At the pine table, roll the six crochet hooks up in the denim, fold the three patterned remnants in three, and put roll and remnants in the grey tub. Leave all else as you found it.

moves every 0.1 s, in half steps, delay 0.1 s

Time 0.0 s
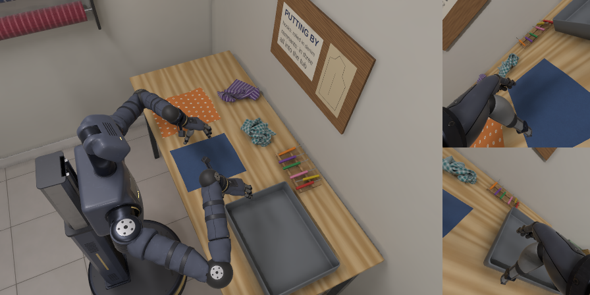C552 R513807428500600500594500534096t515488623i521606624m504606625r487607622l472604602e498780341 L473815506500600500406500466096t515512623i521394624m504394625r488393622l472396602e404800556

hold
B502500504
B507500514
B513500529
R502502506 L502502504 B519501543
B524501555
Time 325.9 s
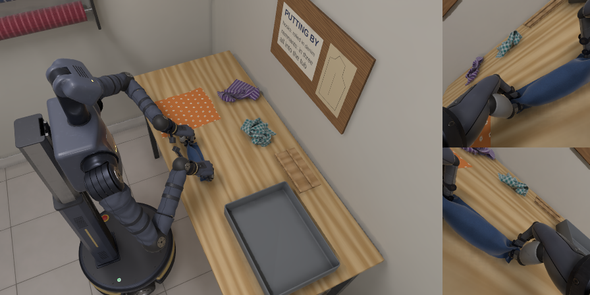C552 R481843475502600508588495548000t518538625i522552626m508550626r488547622l472549609e435819386 L460843519507600496409505460000t515462625i523448626m504448627r488453622l472451609e383790574

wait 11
R503500501498500505500 L501500502498500505500
R503500501495500509500 L503500503496500510500e512488504
R506500504491500515500 L508502503493500514500
R508500503489500520500 L508502503491500519500
R508500503490500522500 L508500503491500521500
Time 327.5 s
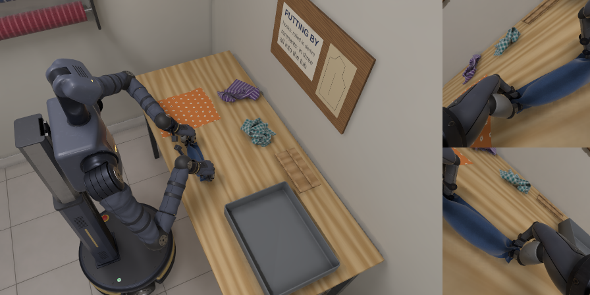C552 R481843476495600504588502548000t518538625i522552626m508550626r488547622l472549609e438819388 L461843520500600493408498460000t515462625i523448626m504448627r488453622l472451609e385788575

R509500505489500520500 L509500505491500521500
R509500505489500520500 L508500503490500522500
R506502504489500520500 L508500503490500522500
R508502503489500520500 L509502505491500521500
R509500505489500520500 L509502505491500521500
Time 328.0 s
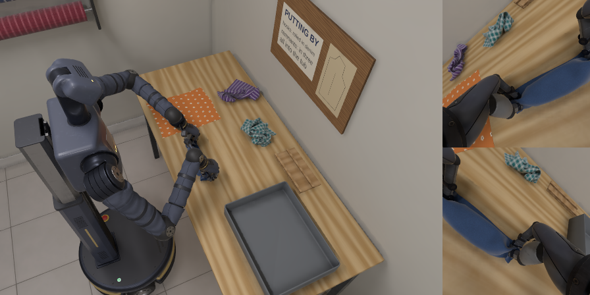C552 R483844476476597494585524546000t518538625i522552626m508550626r488547622l472549609e445817397 L462844520480597484411475461000t515462625i523448626m504448627r488453622l472451609e390785574

R508500503490500522500 L508500503490500522500
R506502504490500522500 L508500503490500522500
R508502503489500520500 L508502503491502521500
R509500505489500520500 L506502504491502521500
R508502503489500520500e533476523 L506502504491500521500e526492489
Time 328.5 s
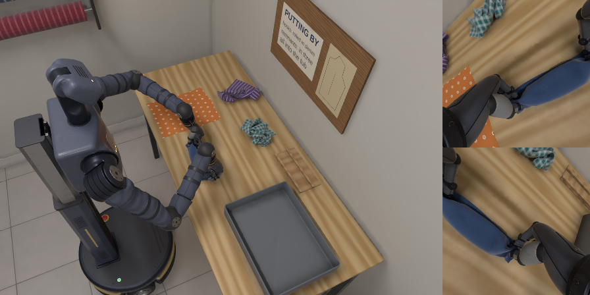C552 R484844477458589484578545543000t519538625i522552626m508549626r488547622l472549609e450814406 L464844521461589476418455464000t515462625i523448626m504448627r488453622l472451609e396784572

R506502504489500520500e539468516 L508502503491500521500
R507502501489500520500e539466516 L508502503491500521500
R506502504489500520500e536468518 L508502503491500521500
R505502502492500516500 L506502504492500518500
R505500502494500511500e518480512 L503500503494500511500
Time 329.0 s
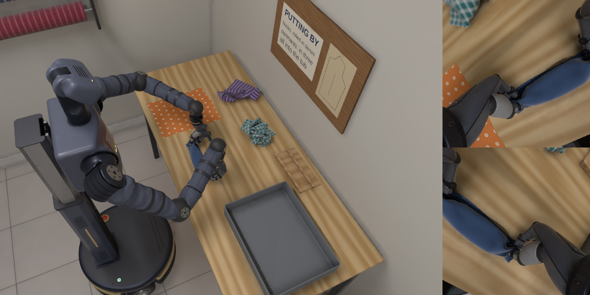C552 R485844478442577475568563537000t519538625i522552626m508549626r488547622l472549609e460806411 L465844522444577469429436469000t515462625i523448626m504448627r488453622l472451609e403783568

R503500501496500506500 L502500499498500505500
L500500500
hold
hold
hold
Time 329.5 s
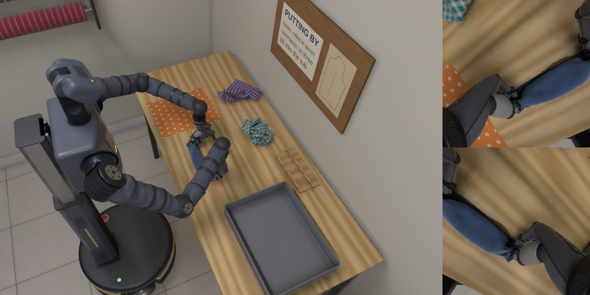C552 R486844478437573473564568535000t519538625i522552626m508549626r488547622l472549609e462803413 L465844522440573467433432471000t515462625i523448626m504448627r488453622l472451609e405783566

hold
hold
hold
hold
hold
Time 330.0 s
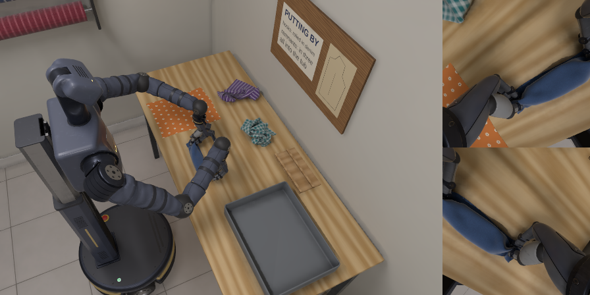C552 R486844478438573473565568535000t519538625i522552626m508549626r488547622l472549609e462803413 L465844522440573467433432471000t515462625i523448626m504448627r488453622l472451609e405783566

hold
hold
hold
hold
hold
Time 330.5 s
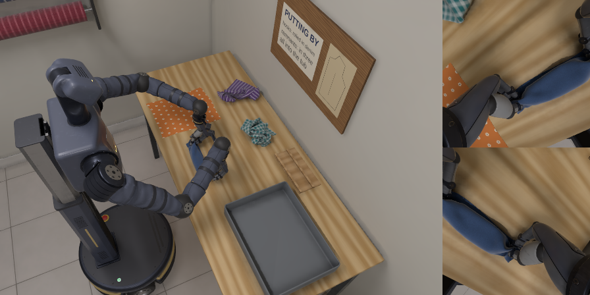C552 R486844478438573473565568535000t519538625i522552626m508549626r488547622l472549609e462803413 L465844522440573467433432471000t515462625i523448626m504448627r488453622l472451609e405783566

hold
hold
hold
hold
hold
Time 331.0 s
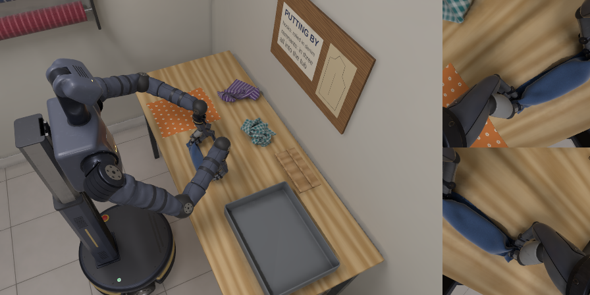C552 R486844478438573473565568535000t519538625i522552626m508549626r488547622l472549609e462803413 L465844522440573467433432471000t515462625i523448626m504448627r488453622l472451609e405783566

hold
hold
hold
hold
hold
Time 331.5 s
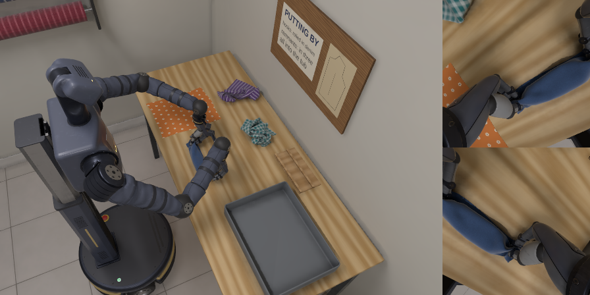C552 R486844478438573473565568535000t519538625i522552626m508549626r488547622l472549609e462803413 L465844522440573467433432471000t515462625i523448626m504448627r488453622l472451609e405783566

hold
hold
hold
hold
hold
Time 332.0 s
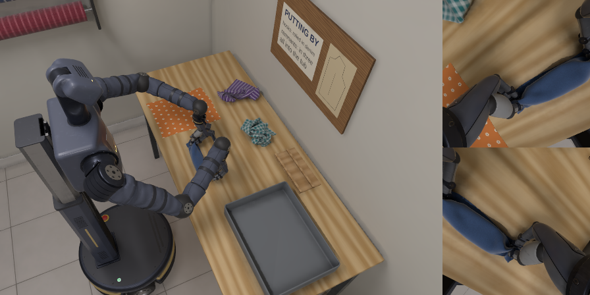C552 R486844478438573473565568535000t519538625i522552626m508549626r488547622l472549609e462803413 L465844522440573467433432471000t515462625i523448626m504448627r488453622l472451609e405783566

hold
hold
hold
hold
hold
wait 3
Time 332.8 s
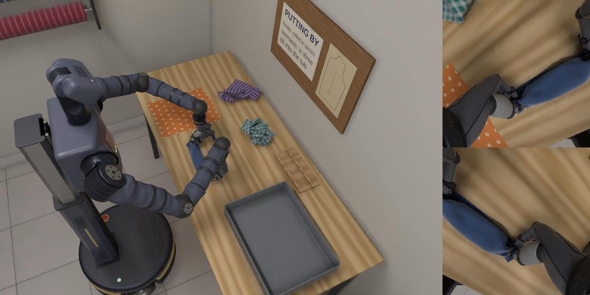C552 R486844478438573473565568535000t519538625i522552626m508549626r488547622l472549609e462803413 L465844522440573467433432471000t515462625i523448626m504448627r488453622l472451609e405783566

hold
hold
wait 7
R497496499502500499500t501535482i497480490m497490494r500502500l500502501 L497496499t504466483i496521490m501510494r500499500l500499500
R495494498t499518492i499496498m497499498r499509501l498508502 L495494498499500498500t502483493i498506497m500499497r499492500l497491501
R494492496501500497500t497495498i499513500m498514499r499519501l499517501 L495492498501500497500t501506499i499489499m500485500r499481501l498482501
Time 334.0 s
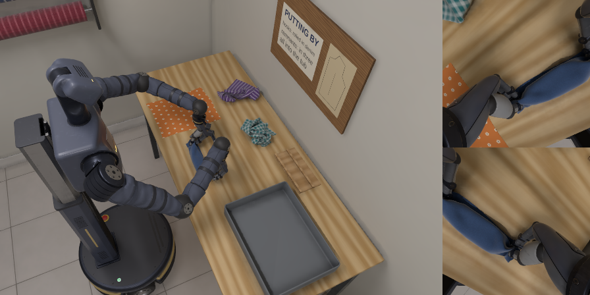C552 R486844478438574473565567535000t518538625i522553626m506549626r487548622l472550609e462803413 L465844522440573467433432471000t515462625i523448626m504448626r488452622l472450610e405783567

R495492498502500495500t497484500i499517500m498518500r500520500l500519500 L495492498503500497500t500516500i499482499m500487499r500479501l501481500
R497492497502500495500t497480501i499519499m499515499r501513499l501513499 L497492497502500495500t500520501i499482499m500484500r501488499l502486499
R497494497503500497500t498487501i500509499m499511500r501508499l501508499 L497492497502500495500t500513501i499489500m500492500r501493499l502493499
R497494499503500497500t500496500i500502499m500505500l501505499 L497494499502500495500t500504500i500497500l501496499
R497494499502500495500 L498494501502500495500r500497500
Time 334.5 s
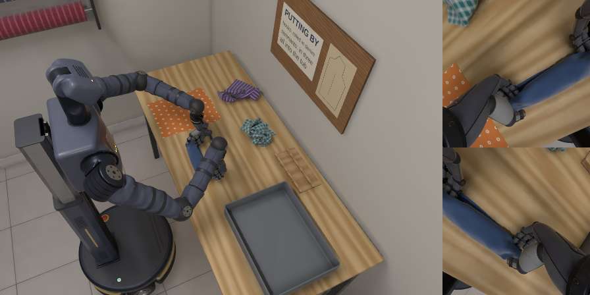C552 R485842477441577475567564537035t515522625i521573625m504570625r488571621l472572609e461804410 L464842521443576469430436469035t515478624i521428625m504429625r488430622l472428609e403782568

R499496498502500495500 L496496502502500495500i500501500
R502498495503500497500 L496498502
R506498489503500497500 L495498509500500496500
R508498484502500495500 L494498516502500495500
R513498479503500492500 L488498524504500494500
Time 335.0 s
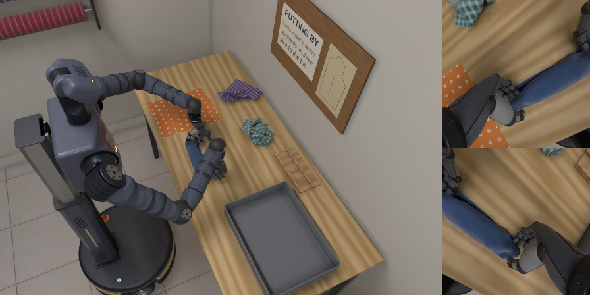C552 R486841476444580477570560538035t515522624i521572625m504571625r488572621l472574609e461805407 L463841523447579470427439468034t515478624i521429625m504429626r488428622l473427609e401782570

R516496476505500491500 L488498529505500491500
R518492471506500489500 L487494531505500487500
R518488471509500485500 L489488531506500484500
R516480476511500480500 L490480528509500481500
R513472479512500478500 L492470523510500476500
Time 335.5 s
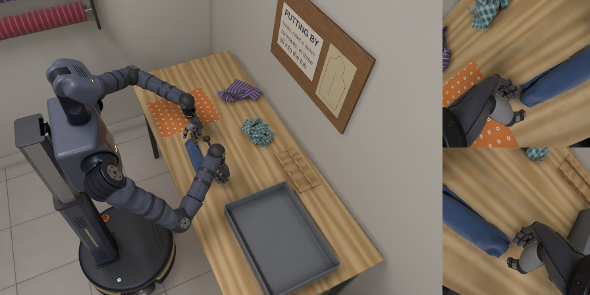C552 R490839469454587482576550542035t515522624i521572625m504571625r488572621l472574609e460805399 L461839531457586475421450465034t515478624i521429625m504429626r488428622l473426609e393780576

R510462483513500475500 L492462516511500474500
R504456488513500475500 L491456510512500471500
R501454491513500475500 L492452506513500473500
R499456492514500477500 L493456503510500476500
R498472496509500485500 L496474502506500484500e485486511
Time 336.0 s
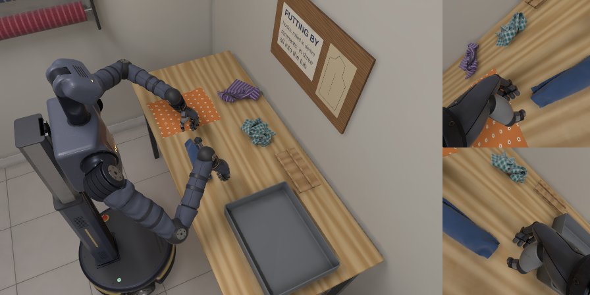C552 R493829466476597494585524546035t515522624i521572625m504571625r488572621l472574609e458805388 L460829535480597485411475461034t515478624i521429625m504429626r488428622l473426609e383776581

L500492500
hold
hold
hold
hold
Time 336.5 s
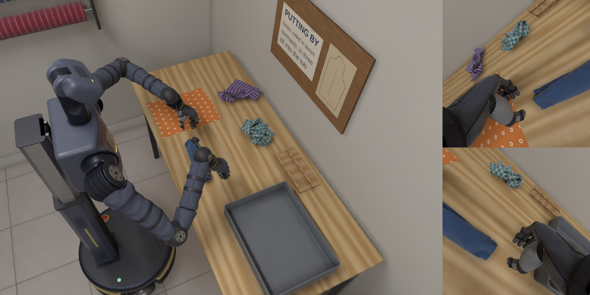C552 R493826466480598496586520547035t515522624i521572625m504571625r488572621l472574609e457806385 L460827535484598486410480461034t515478624i521429625m504429626r488428622l473426609e381774583

B500500502
B500500507
R500500500 B500500515
L498500501 B500500524
B500500532
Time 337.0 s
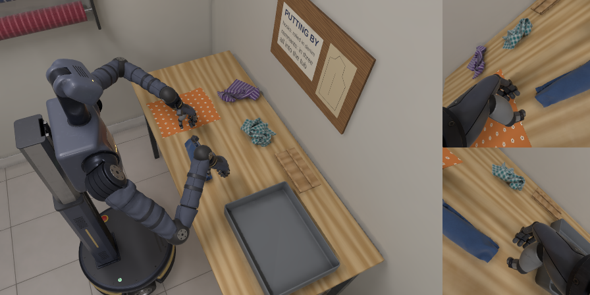C552 R493826469480598496585520549035t515522624i521572625m504571625r488572621l472574609e459806387 L457827538485598486411480458034t515478624i521429625m504429626r488428622l473426609e378774583

R499500503 L496500502 B500500539
B500500546
B500500553
B500500559
B500500564
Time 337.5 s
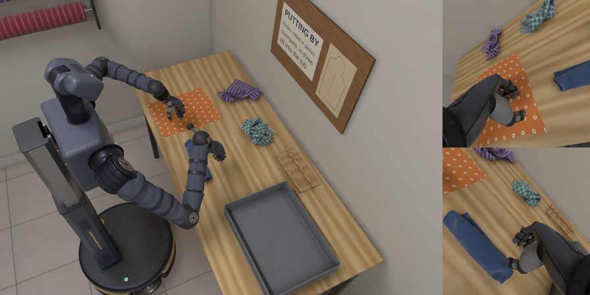C552 R487826491481598492575520563035t515522624i521572625m504571625r488572621l472574609e467806403 L440827552487598484420480444034t515478624i521429625m504429626r488428622l473426609e357774583

R498498501 L498500501 B500500568
B500500573
R498500501 B500500577
B500500580
L498498501 B500500581
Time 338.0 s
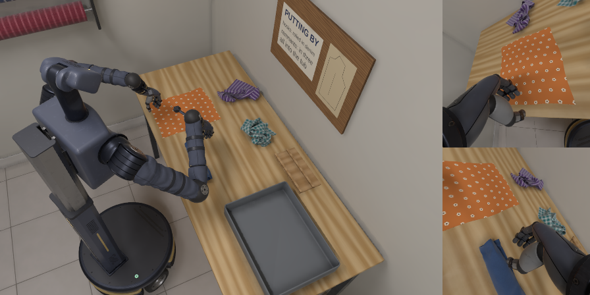C552 R471826522484598487555520581035t515522624i521572625m504571625r488572621l472574609e476806431 L410827568492598481438480424034t515478624i521429625m504429626r488428622l473426609e322774576

L498498501500498500500 B500500582
B500500583
B500500583
B500500582
B500500580
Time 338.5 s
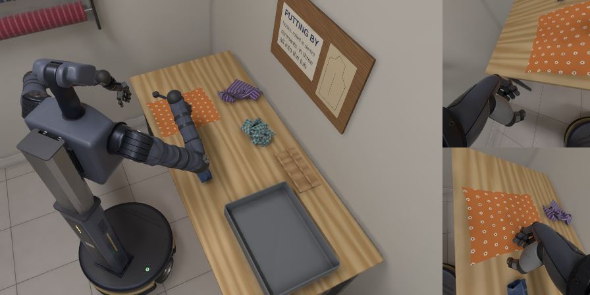C552 R441826553489598482525520595035t515522624i521572625m504571625r488572621l472574609e475806473 L367826576499598479468480407034t515478624i521429625m504429626r488428622l473426609e278774552

B500500578
L502500499 B500500574
B500500569
B500500564
B500500559
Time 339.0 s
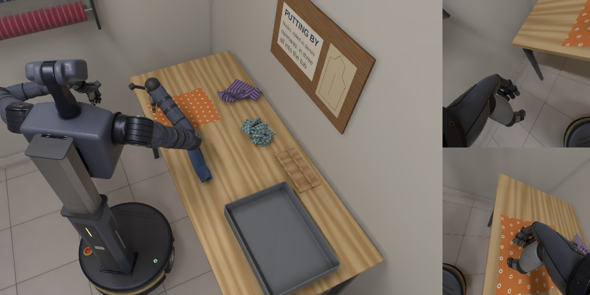C552 R412826569494598480500520598035t515522624i521572625m504571625r488572621l472574609e467806497 L335827573505598480492480402034t515478624i521429625m504429626r488428622l473426609e258774530

B500500553
R502500499 B500500546
B500500539
B500500532
L503500501500502500500 B500500524
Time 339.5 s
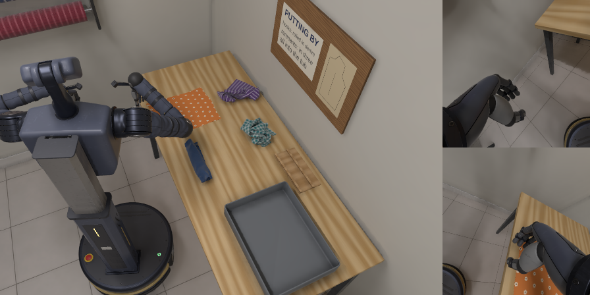C552 R390826575497598479483520597035t515522624i521572625m504571625r488572621l472574609e456806515 L314827565508598481509480402034t515478624i521429625m504429626r488428622l473426609e245774507

R502500499 B500500516
R504500498 L503500501 B500500508
B503500502
B510500500
L501500502 B521500499
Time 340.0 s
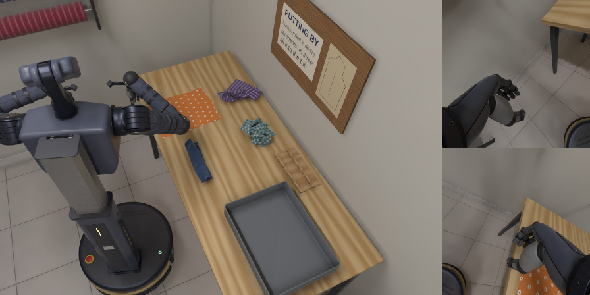C552 R385826576498598480479520596035t515522624i521572625m504571625r488572621l472574609e453806520 L309826564509598481513480403034t515478624i521429625m504429626r488428622l473426609e242774501

B531500499
B541500499
B549500500
B556500500
B561500499
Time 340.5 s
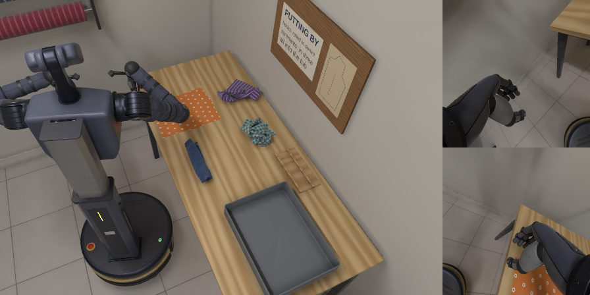C552 R383826597498598480479520596035t515522624i521572625m504571625r488572621l472574609e451806538 L307826585509598481513480403034t515478624i521429625m504429626r488428622l473426609e240774520

R499500503 B565500499
B567500499
B568500500
B567500500
B564500500
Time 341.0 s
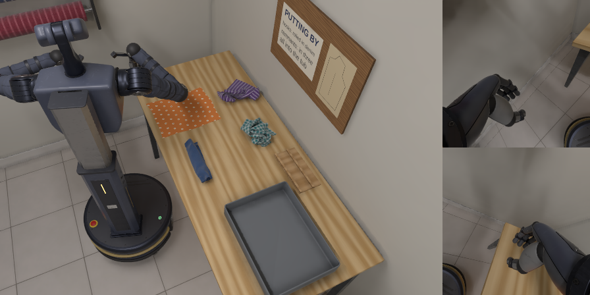C552 R379826637498598479479520596035t515522624i521572625m504571625r488572621l472574609e446806580 L303827624509598481512480403034t515478624i521429625m504429626r488428622l473426609e235774562

B559500499
B553500499
R501498497 B545500499
B537500500
B528500500
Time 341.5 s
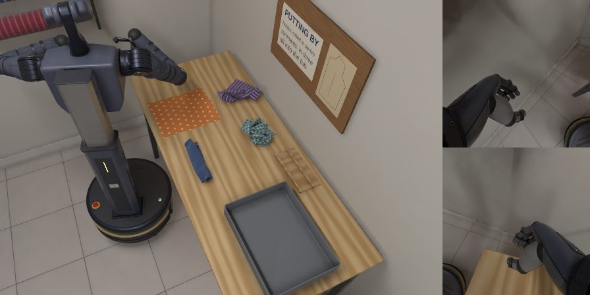C552 R377827662498598479479520596035t515522624i521572625m504571625r488572621l472574609e444806603 L301827650509598481512480403034t515478624i521429625m504429626r488428622l473426609e233774586

B517500500
B507500499
B501500490
B499500473
R504500498 B499500455
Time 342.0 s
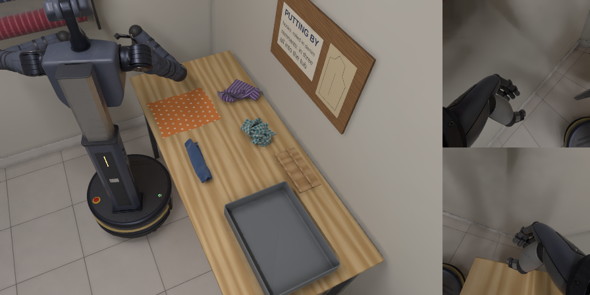C552 R379826668498598479481520596035t515522624i521572625m504571625r488572621l472574609e444806611 L302826657509598481510480403034t515478624i521429625m504429626r488428622l473426609e233774595

L505500502 B500500443
L505500502 B500500438
R502500499 B500500441
B500500451
R497498499 B500500466
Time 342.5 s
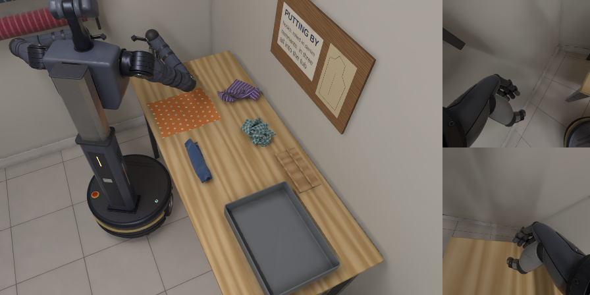C552 R405826660493598480502520598035t515522624i521572625m504571625r488572621l472574609e456806591 L328826665504598479490480403034t515478624i521429625m504429626r488428622l473426609e246775619

B500500485
R496500502 L496500500 B500500497
L496500500 B500500500
B500500498
B500500495
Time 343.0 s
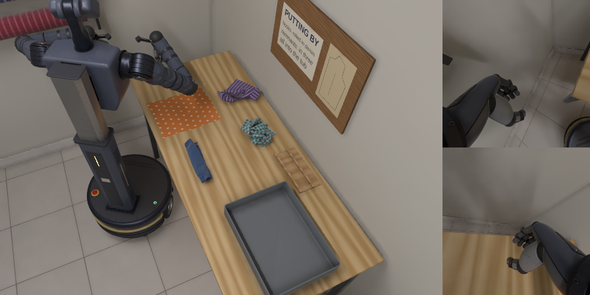C552 R410826658492598481506520598035t515522624i521572625m504571625r488572621l472574609e459806585 L333826666503598479485480403034t515478624i521429625m504429626r488428622l473426609e251774626

B500500493
R500500500 B500500491
B500500490
B500500489
L500500500 B500500488
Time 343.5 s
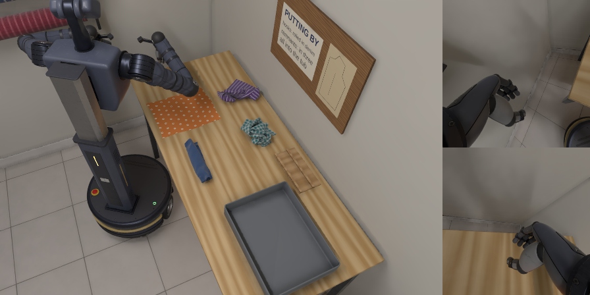C552 R414826656492598481509520598035t515522624i521572625m504571625r488572621l472574609e460806582 L337826667503598479482480404034t515478624i521429625m504429626r488428622l473426609e253774628

B500500487
B500500486
B500500485
B500500485
B500500484
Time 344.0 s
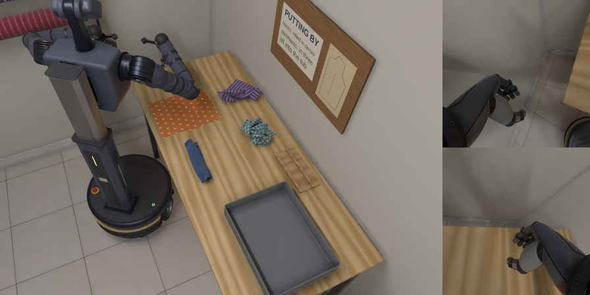C552 R419826653491598481514520597035t515522624i521572625m504571625r488572621l472574609e462806577 L344827668502598479477480405034t515478624i521429625m504429626r488428622l473426609e258774634

B500500483
B500500482
B500500483
B500500483
B500500482
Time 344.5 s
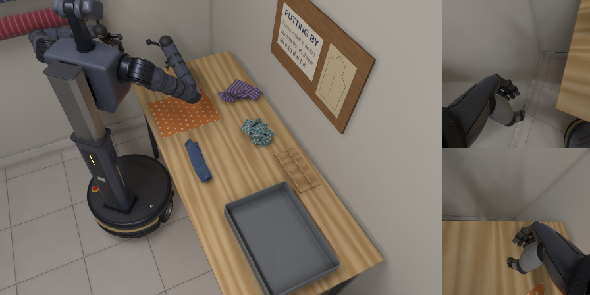C552 R426826649490598482521520596035t515522625i521572625m504571625r488572621l472574609e464806570 L352827668500598479471480406034t515478624i521429625m504429626r488428622l473426609e264774640

B500500482
B500500483
B500500483
B500500483
B500500484
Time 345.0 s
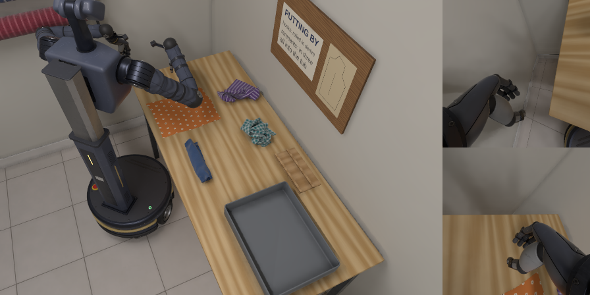C552 R433826644489598483527520594035t515522624i521572625m504571625r488572621l472574609e466806563 L361827668499598479465480408034t515478624i521429625m504429626r488428622l473426609e271774645

B500500486
B500500487
B500500487
B500500488
B500500489
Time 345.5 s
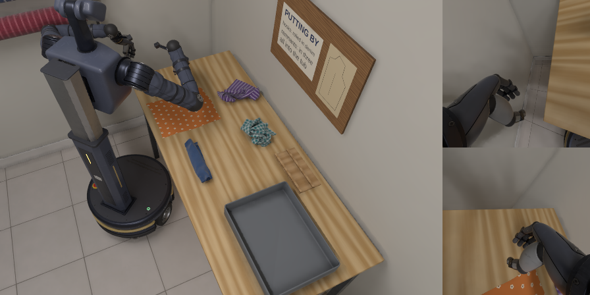C552 R439826639488598483532520593035t515522624i521572625m504571625r488572621l472574609e467806557 L367827668498598479460480410034t515478624i521429625m504429626r488428622l473426609e277774650

B500500491
B500500492
B500500493
B500500495
B500500497
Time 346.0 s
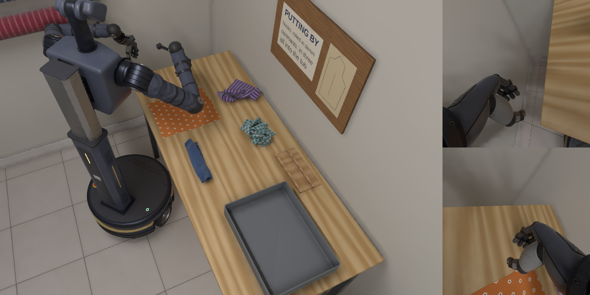C552 R442826637487598484535520592035t515522624i521572625m504571625r488572621l472574609e467806553 L371827667497598479457480412034t515478624i521429625m504429626r488428622l473426609e280774653

B500500498
hold
hold
hold
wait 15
B497500500
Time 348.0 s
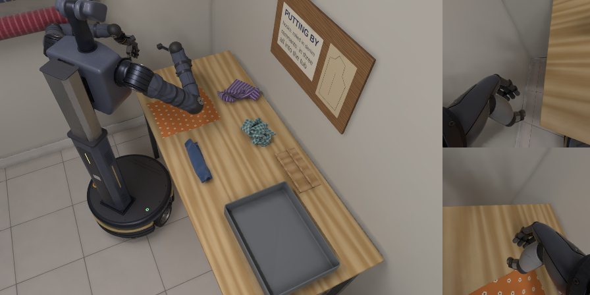C552 R442826636487598484535520592035t515522624i521572625m504571625r488572621l472574609e467806552 L372827667497598479457480412034t515478624i521429625m504429626r488428622l473426609e281774653

B487500500
B472500500
B458500500
B451500500
B451500500
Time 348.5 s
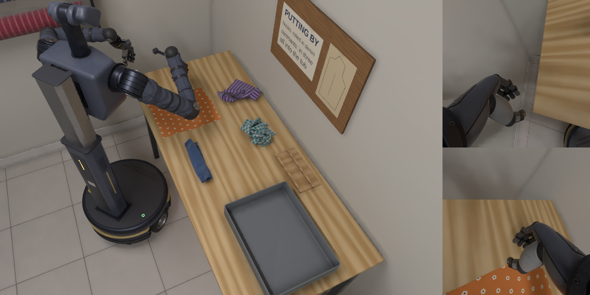C552 R436827624487598484535520591035t515522624i521572625m504571625r488572621l472574609e462806543 L366827656497598479457480412034t515478624i521429625m504429626r488428622l473426609e276774643

B458500500
B471500500
B487500499
B498500493
B501500482
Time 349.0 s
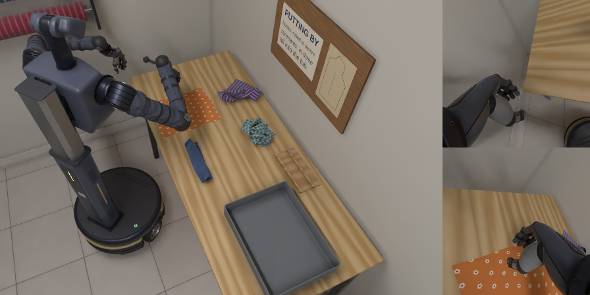C552 R429826609487598484535519592035t515522625i521572625m504571625r488572621l472574609e454806526 L358826641497598480457480412034t515478624i521429625m504429626r488428622l473426609e268774627

B500500469
R502498495 L503498497 B500500456
B500500446
B500500437
B500500431
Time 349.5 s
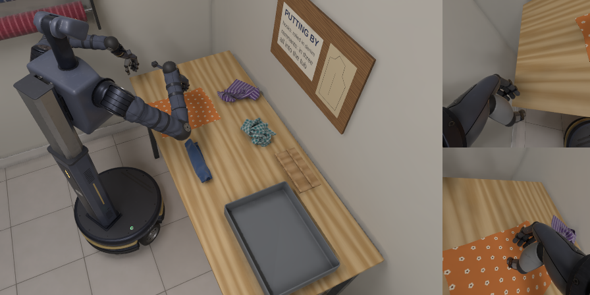C552 R444826593484598486551520584035t515522625i521572625m504571625r488572621l472574609e454805506 L381827636493598480442480421034t515478624i521429625m504429626r488428622l473426609e289775638

L502500499 B500500426
B500500424
B500500424
R499500498 B500500427
B500500432
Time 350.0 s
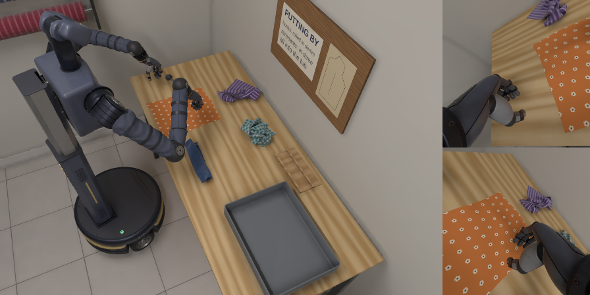C552 R462826561481598491572520566035t515522625i521572625m504571625r488572621l472574609e447806475 L413827621488598483422480440034t515478624i521429625m504429626r488428622l473426609e326775649

B500500438
B500500447
B500500458
L498500501 B500500470
R499500503 L497500503 B500500483
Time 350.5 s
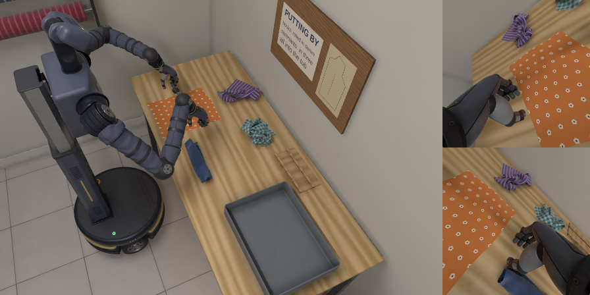C552 R468826539480598495583520553035t515522625i521572625m504571625r488572621l472574609e439806458 L431827607485598485413480455034t515478624i521429625m504429626r488428622l473426609e348775649

R500500504 B503500494
B514500500
B529500502
L506504504 B541500502
B546500501
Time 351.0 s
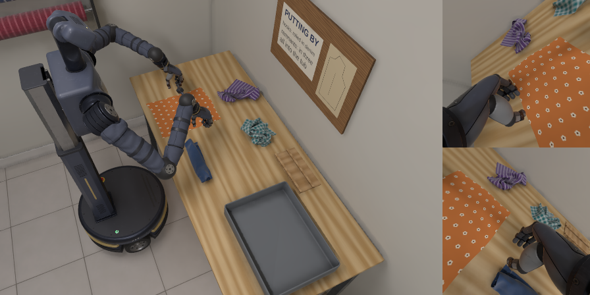C552 R475826541480598495584519551035t515522625i521572625m504571625r488572621l472574609e443806458 L439826609485598486412481456034t515478624i521429625m504429626r488428622l473426609e357775652

B543500501
B531500501
R492494497 B515500500
hold
hold
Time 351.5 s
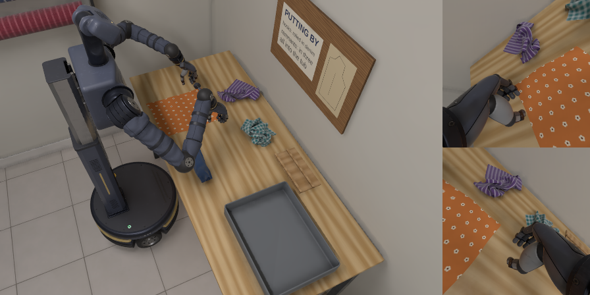C552 R491827549480598495583520551035t515522625i521572625m504571625r488572621l472574609e460806467 L455827617485598485412479456034t515478624i521429625m504429626r488428622l473426609e373774660

hold
hold
hold
hold
hold
